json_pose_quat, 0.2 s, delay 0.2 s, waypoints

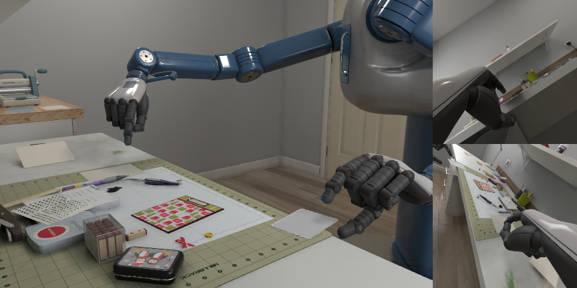R 814 283 57, 0 15 -99, -1 99 15, 0, tips 47 110 134, 41 156 172, 7 57 91, -14 53 83, -31 53 77. L 268 645 5, 71 51 -50, -40 -29 -87, 41, tips 22 -24 177, 22 -113 178, 9 -61 105, -14 -57 94, -30 -55 85. Camera 382 1313 284, 17 -96 -22, -99 -17 -1
{"right": {"position": [0.814, 0.283, 0.057], "rotation": [0.002, -0.003, 0.997, 0.078], "gripper": 0.000, "thumb": [0.047, 0.110, 0.134], "index": [0.041, 0.156, 0.172], "middle": [0.007, 0.057, 0.091], "ring": [-0.014, 0.053, 0.083], "little": [-0.031, 0.053, 0.077]}, "left": {"position": [0.268, 0.645, 0.005], "rotation": [0.447, -0.769, 0.395, -0.229], "gripper": 0.041, "thumb": [0.022, -0.024, 0.177], "index": [0.022, -0.113, 0.178], "middle": [0.009, -0.061, 0.105], "ring": [-0.014, -0.057, 0.094], "little": [-0.030, -0.055, 0.085]}}

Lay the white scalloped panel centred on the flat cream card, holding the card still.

{"right": {"ring": [-0.014, 0.053, 0.084]}, "left": {"position": [0.272, 0.647, 0.004], "rotation": [0.447, -0.768, 0.398, -0.231], "gripper": 0.029, "thumb": [0.022, -0.033, 0.177], "index": [0.022, -0.102, 0.178]}}
